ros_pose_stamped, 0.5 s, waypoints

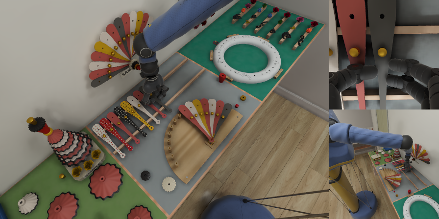R 834 -152 779, 1 -1 -100, -7 -100 0, 14, tips 0 -22 158, 15 16 160, -15 14 160. Base. Camera 377 166 1590, 40 -32 -86, -72 -69 -8
pose: {position: {x: 0.8340, y: -0.1515, z: 0.7790}, orientation: {x: 0.999, y: -0.034, z: 0.004, w: 0.002}}
gripper: {position: 0.0145}
thumb: {thumb_x: 0.0000, thumb_y: -0.0217, thumb_z: 0.1579}
index: {index_x: 0.0152, index_y: 0.0164, index_z: 0.1597}
middle: {middle_x: -0.0152, middle_y: 0.0141, middle_z: 0.1597}
base: {forward: 0.0000, left: 0.0000, turn_left: 0.000}

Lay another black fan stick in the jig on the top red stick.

pose: {position: {x: 0.8209, y: -0.1511, z: 0.7983}, orientation: {x: 0.999, y: -0.033, z: 0.004, w: 0.003}}
gripper: {position: 0.0000}
thumb: {thumb_x: 0.0000, thumb_y: -0.0193, thumb_z: 0.1574}
index: {index_x: 0.0152, index_y: 0.0140, index_z: 0.1591}
middle: {middle_x: -0.0152, middle_y: 0.0140, middle_z: 0.1594}
